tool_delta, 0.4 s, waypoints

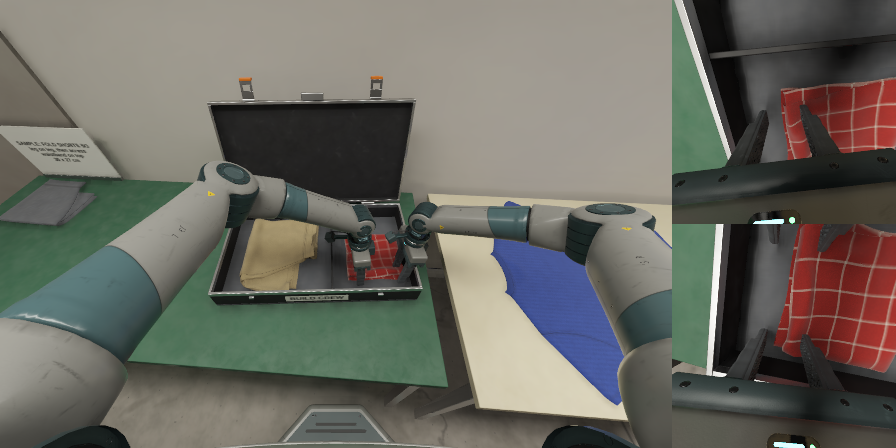R 215 767 451, -10 99 -6, -9 5 100, 52. L 77 763 439, 6 100 -4, -8 5 100, 50. Base. Head 0 49. Camera 807, 0 75 66, 100 0 0

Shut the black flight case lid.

R492482378490501503500 L537493380491500504500 B500500500
